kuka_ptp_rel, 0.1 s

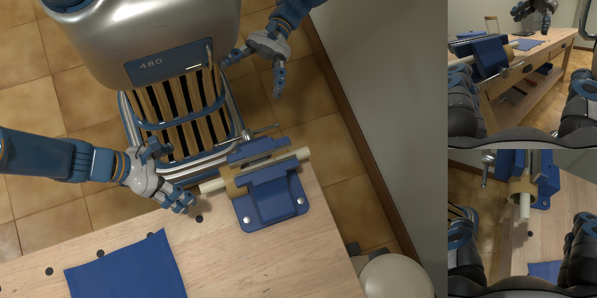R joints 14 62 -7 119 -79 -37 50, 398 -68 150, 23 72 -65, 94 0 34, 115, tips 0 -72 116, 16 70 117, -15 70 118. L joints 71 88 -9 108 66 77 -122, 222 173 102, 67 -74 0, -74 -67 0, 115, tips 0 72 116, 16 -70 117, -15 -70 117. Torso joints 373. Camera 590 -32 1007, -24 9 -97, 33 94 1

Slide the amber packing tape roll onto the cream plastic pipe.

END
